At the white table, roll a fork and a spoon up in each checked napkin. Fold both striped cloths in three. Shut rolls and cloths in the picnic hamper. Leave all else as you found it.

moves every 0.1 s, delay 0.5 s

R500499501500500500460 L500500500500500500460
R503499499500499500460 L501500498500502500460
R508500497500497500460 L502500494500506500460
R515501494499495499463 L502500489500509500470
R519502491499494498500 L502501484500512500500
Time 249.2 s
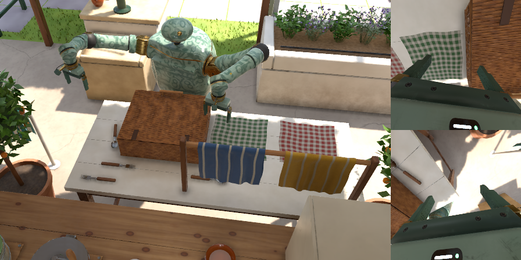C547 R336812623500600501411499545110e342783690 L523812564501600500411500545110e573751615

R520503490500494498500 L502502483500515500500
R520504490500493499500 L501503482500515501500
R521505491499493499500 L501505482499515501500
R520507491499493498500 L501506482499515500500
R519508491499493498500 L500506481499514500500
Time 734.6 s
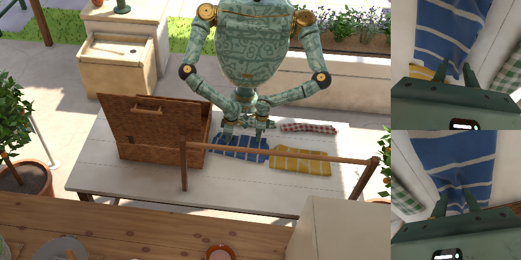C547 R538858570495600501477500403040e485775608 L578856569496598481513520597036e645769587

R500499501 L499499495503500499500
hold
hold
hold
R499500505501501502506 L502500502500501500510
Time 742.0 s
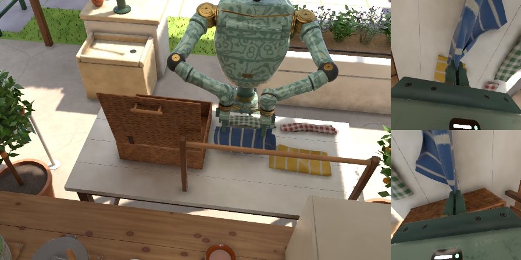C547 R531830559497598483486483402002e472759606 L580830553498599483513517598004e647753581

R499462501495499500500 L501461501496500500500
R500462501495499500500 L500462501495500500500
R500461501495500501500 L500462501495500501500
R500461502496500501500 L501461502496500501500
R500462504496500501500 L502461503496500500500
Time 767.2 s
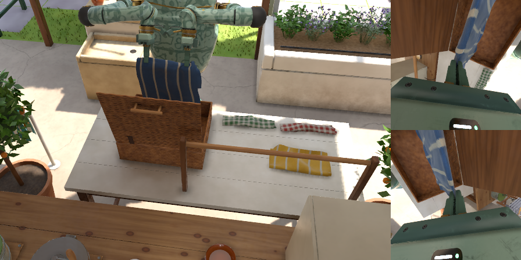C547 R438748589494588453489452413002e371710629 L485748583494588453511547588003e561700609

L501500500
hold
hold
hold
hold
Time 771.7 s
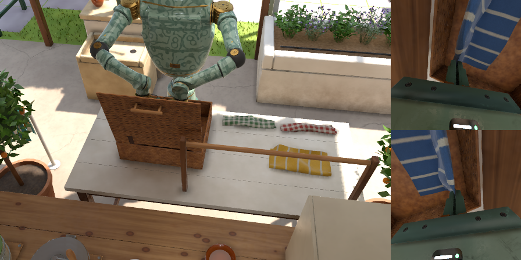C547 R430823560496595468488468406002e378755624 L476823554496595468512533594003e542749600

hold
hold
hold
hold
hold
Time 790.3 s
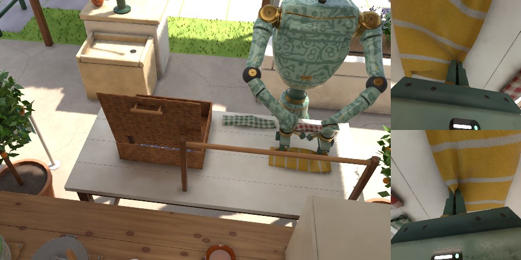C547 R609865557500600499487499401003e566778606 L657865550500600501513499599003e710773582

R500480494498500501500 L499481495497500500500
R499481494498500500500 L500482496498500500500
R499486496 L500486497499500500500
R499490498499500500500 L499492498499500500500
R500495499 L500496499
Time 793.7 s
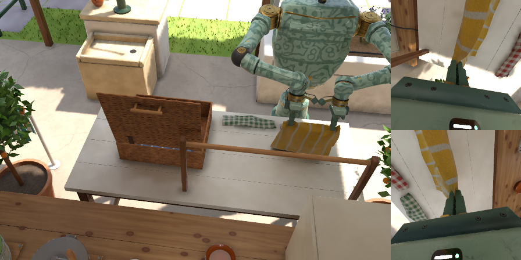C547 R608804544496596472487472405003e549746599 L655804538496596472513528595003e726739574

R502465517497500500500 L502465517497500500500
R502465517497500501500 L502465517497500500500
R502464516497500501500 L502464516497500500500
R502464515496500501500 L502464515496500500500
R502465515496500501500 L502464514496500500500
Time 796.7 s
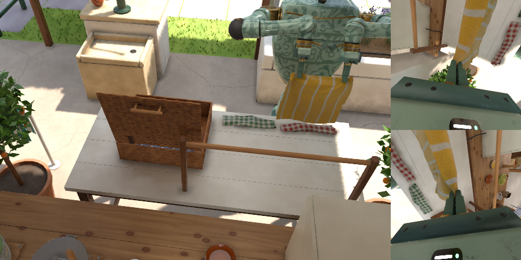C547 R610748563494588454488453412003e544712604 L657748556494588453511547588003e734701583

B500487500
B500483500
B500479500
B499476500
B499472501
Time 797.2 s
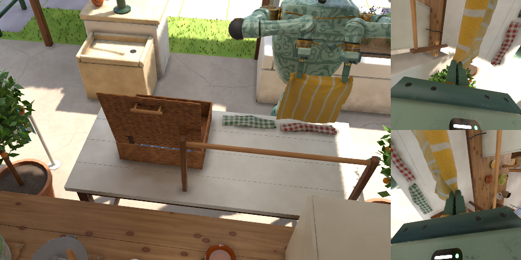C547 R610748563493588454488453412003e543712605 L657748556494588453511547588003e733701583

R500499501 B500468501
B500465500
B499462500
B499459500
B500456501
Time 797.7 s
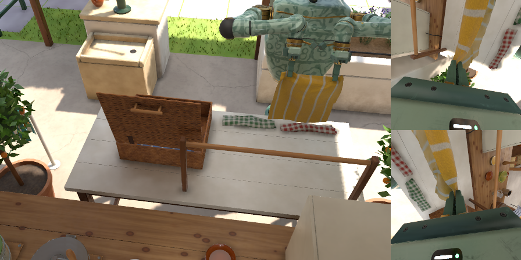C547 R598748564493588454488453412003e533712606 L646748558494588453511547588003e723701585

B500453501
B499451501
B499449500
B500447500
B500445500
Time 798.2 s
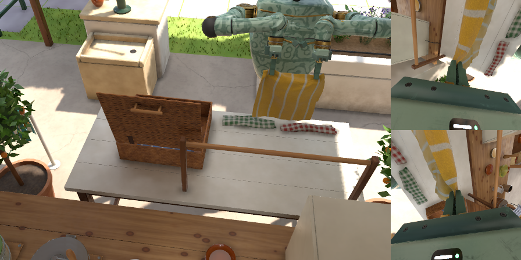C547 R578748568494588454488453412003e514712609 L625748561494588453511547588003e704701588

B499444501
B499443501
B499443501
B499443500
B499442500
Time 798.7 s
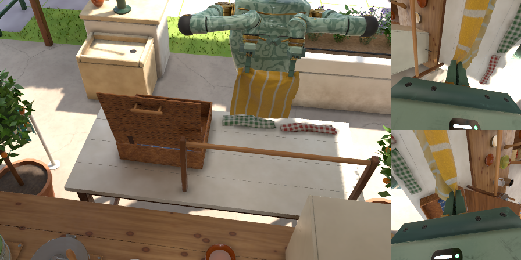C547 R551748572494588454489453412003e487712613 L598748566494588453511547588003e677701592

B500442501
B500443501
B499445500
B499445500
B499447501
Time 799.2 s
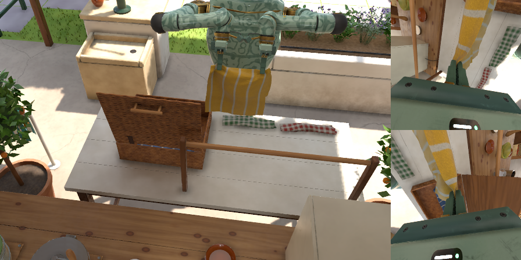C547 R520748576494588454489453412003e456712617 L567748570494588453511547588003e646701597

B500448501
B500451500
B499453500
B499455501
B500458501
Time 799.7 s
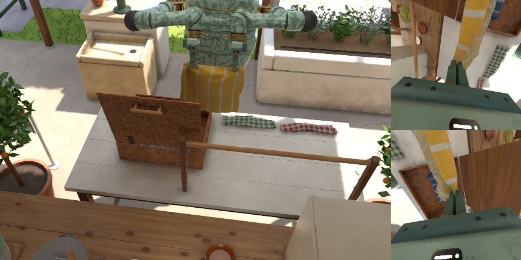C547 R489748580494588454489453412003e425712621 L537748575494588453511547588003e615701602

B500461500
B499464500
B499468500
B500472500
B500475500
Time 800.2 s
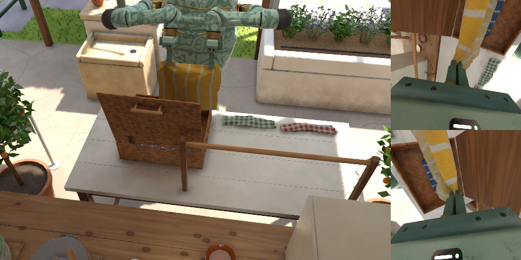C547 R466748584494588454489453412003e399712625 L513748578494588453511547588003e589701606

B500478501
B500483501
B500487500
B500491500
B500495500
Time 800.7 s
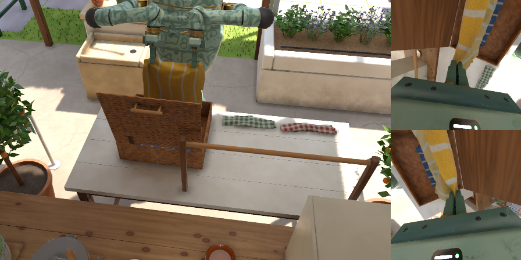C547 R447748586494588453489453412003e380712627 L494748581494588453511547588003e570701608

hold
hold
hold
hold
hold
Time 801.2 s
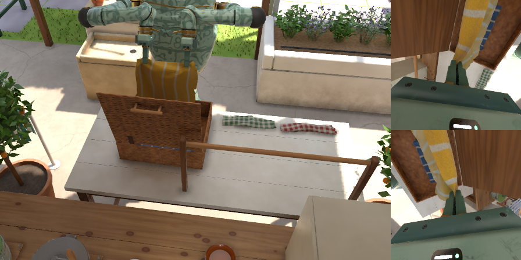C547 R438748587494588453489453412003e372712628 L485748582494588453510547588003e562701610

hold
hold
hold
hold
R499505502 L499505502
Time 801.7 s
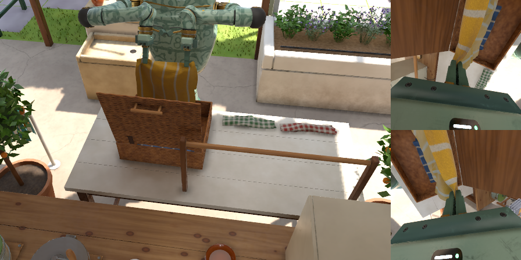C547 R438748587494588454489453412003e371712628 L485748582494588453510547588003e561701610

R499511504 L499511503
R499517505501500500500 L499517504501500500500
R499521505 L499521504
R499523505501501500500 L499524504501501500500
R499524505501501499500 L499524504501501500500
R499523504501500499500 L500523505502500499500
R499523505502500500500 L500523504
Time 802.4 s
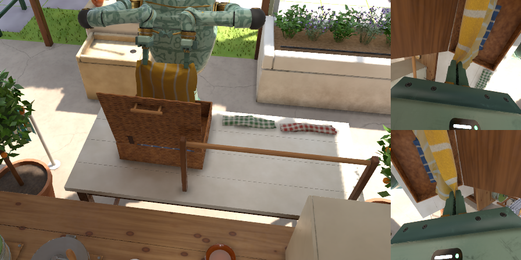C547 R438751588494588454489453412003e371714628 L485751582494588453510547588003e561702609

R500523504 L500524503501501500500
R501523503501500500500 L501524503501501500500
R501523503 L501523503501500500500
R500524503501500499500 L500523503501500500500
R500524503502500499500 L500524503501500500500
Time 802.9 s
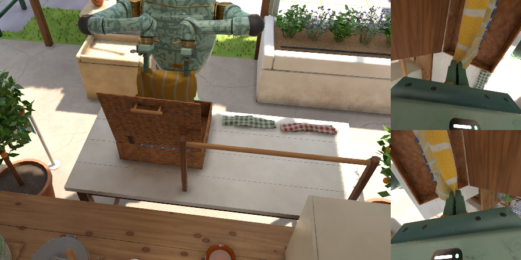C547 R437764591494590456488455411003e369721628 L485764585495590456511544589003e560708606

R500523502 L500524502502500500500
R501522501501500500500 L501523501
R501523500 L501523500
R500523496 L500522496
R498521491 L498521491
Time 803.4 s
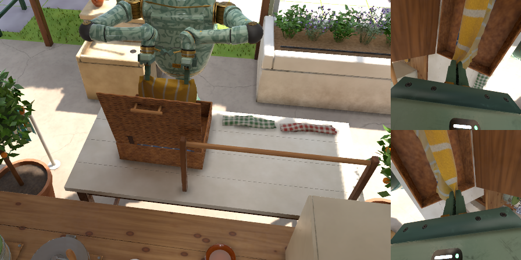C547 R437778592495591458488458410003e368729627 L485778586494591458512542590003e560716604

R498519487 L498520488
R498518486 L498518486500500500500
R499516484 L498516484
R498515483 L498515483
R498515483500500500500 L498515483500500500500
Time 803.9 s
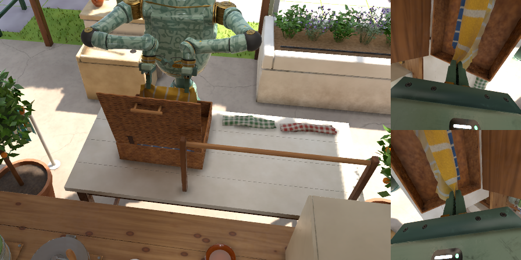C547 R437790592495591460488459409003e369738627 L485789586494591459512541590003e559725602

R498515484501500499500 L498515483501500500500
R498515483501500499500 L498516483
R498515483501500500500 L498516483501500500500
R498515483502500500500 L497515483502500500500
R498515483 L497515483502500500500
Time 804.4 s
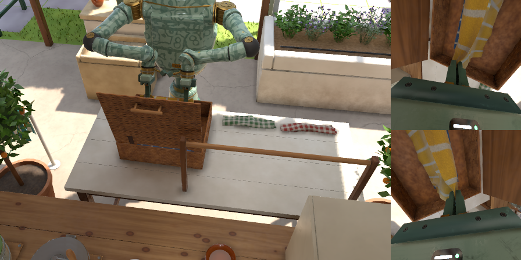C547 R436800583494591460488459409003e370744627 L484800577495591460512541591003e558733601

R498515483501500499500 L498515483501500500500
R498515483501500499500e508506497 L498515484501500500500
R498515483502500500500 L498514483502500500500
R498515483502500500500 L498515483
R498515483501500499500 L497515483501500500500
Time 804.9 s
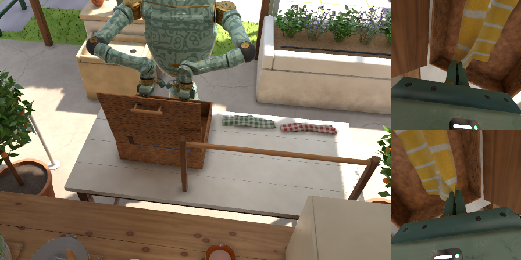C547 R435810573495593463488463408003e373750626 L482810567495593463512537592003e555740600

R498515483501500499500 L498515483502500500500
R498514484502500500500 L497514484
R498513485 L498513485501500500500
R499509488501500500500 L499509488
R499506493 L499506493
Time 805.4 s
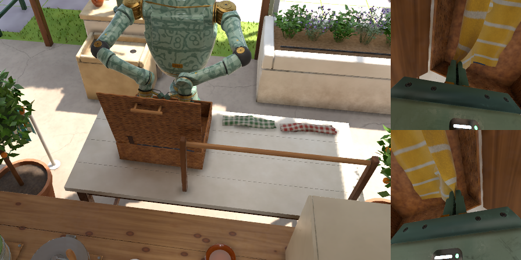C547 R434818563495594467488466407003e378754624 L481819557496594466513534593003e550746600

R499502497 L500502497500500500500
hold
hold
hold
hold
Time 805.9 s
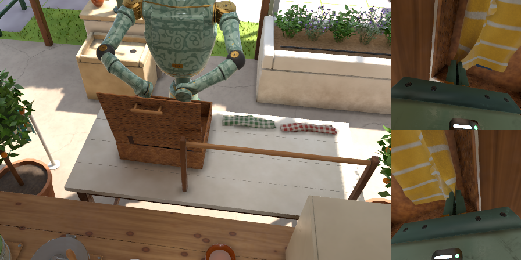C547 R432825555496595470488469406003e384758623 L480826549496595469513531594003e543751600

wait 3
R499496500 L499496500
R499493500 L499493500
R499490500499500500500 L499489500499499500500
R499487499 L500487499
R499486498499500500500 L499486498
R500486498499500500500 L499486498
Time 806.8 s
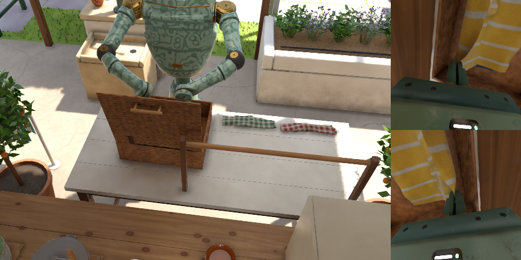C547 R432826555496595469488469406003e385758623 L480826549496595469513531594003e542751600

R500486498499500500500 L499486498499500500500
R499486498499500500500 L500486498
R500486497499500500500 L500486497499500501500
R500488497499500500500 L499488496
R500497496 L499497496499500500500
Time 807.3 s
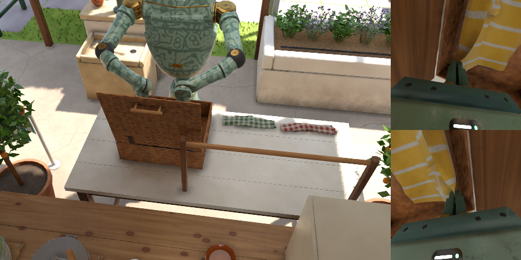C547 R432820554496595468488468406003e383755622 L479820548496595468512532594003e543748599

R499507497 L499507497
R500512498 L500512499
R500511499 L501511499
R500508500 L500508500
R500505501 L500505501
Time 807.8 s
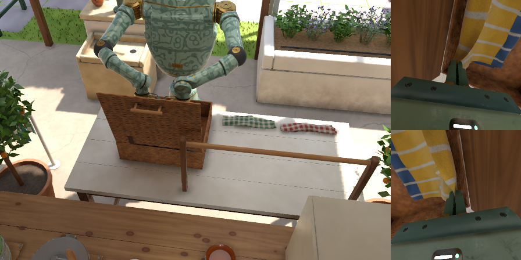C547 R432813552496594466488466407003e382751621 L479813546495594467512534593003e544745599

R500502501 L500502501
hold
R500500500 L500500500
hold
hold
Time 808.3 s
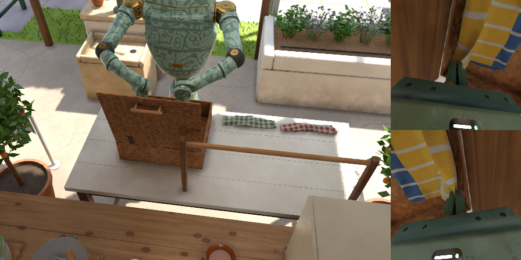C547 R431818551496594466488466407003e384754622 L479818545495594467512534593003e542748599

L500499501
hold
hold
hold
hold
R500503498499500500500 L500503498499500500500
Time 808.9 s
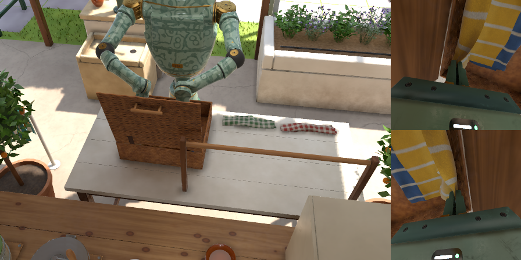C547 R431819551496594466488466407003e384755622 L479819545496594466512534593003e542748599

R500508496498500500500 L500508496498500500500
R500513498498500500500 L500513497
R500515501498500501500 L500515501498501500500
R501513509500500500500 L501513509500501500500
R503510516502500500500 L503510516502500500500
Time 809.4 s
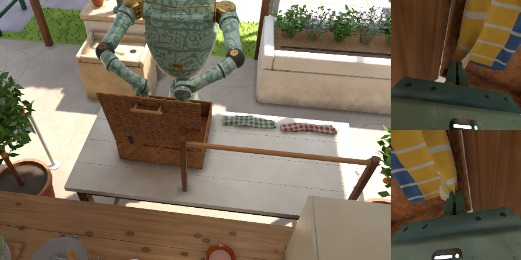C547 R431819551496594466488466407003e384755622 L479819545496594466512534593003e542748599

R503509518502500500500 L503510518
R502511517502500500500 L502512517502500499500
R501514516503500500500 L502514515503500499500
R502514514 L502514515
R502514514502500500500 L502514515502500500500
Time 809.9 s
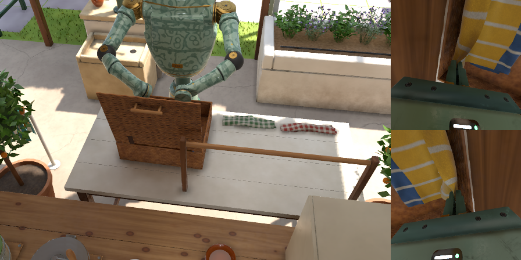C547 R431825551495593464488464408003e385759623 L479825544495593464512536592003e542752600

R502514515502500500500 L502514514502500499500
R502514515502500500500 L502514514502500499500
R502514514502500500500 L501514515502500499500
R501514514502500500500 L502514514
R502514514 L502514514501500500500
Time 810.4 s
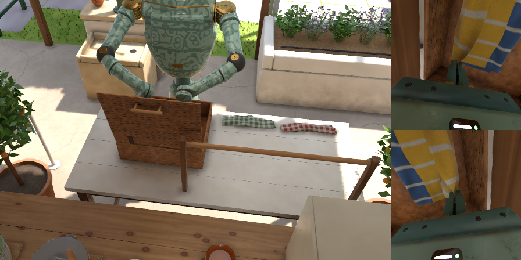C547 R433832559495595468488468406003e383762625 L480832553496595468513532594003e544755601

R502514514501500500500 L502514514502500500500
R502514514501500500500e500505502 L502514514
R502515514502500500500 L502515514501500499500e500505502
R502514514 L503515514501500499500
R502514514501500500500 L502514513
